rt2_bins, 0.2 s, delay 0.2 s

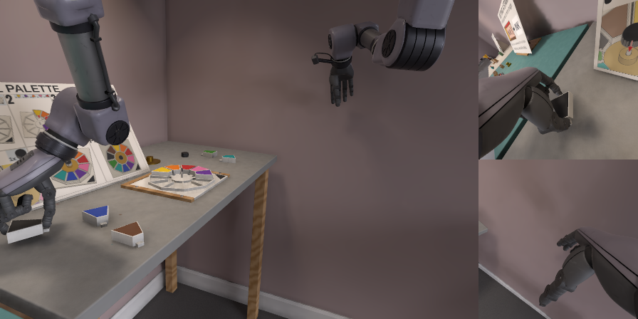R 505 -191 241, 0 -17 -99, 98 -22 4, 96, tips 15 -12 123, 26 105 124, 5 106 125, -16 106 122, -40 102 103. L -109 498 31, 0 0 -100, 65 -76 0, 28, tips 14 -15 124, 23 -72 125, 5 -44 70, -11 -40 62, -27 -37 56. Base. Camera -554 112 286, 97 3 -25, 4 -100 5

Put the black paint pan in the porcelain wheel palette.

0 128 128 128 128 128 128 0 128 128 128 128 128 128 128 128 128 128 128 128 128 128 128 144 119 141 131 130 133 221 128 128 128 128 129 128 128 128 127 128 128 127 128 128 127 128 128 128
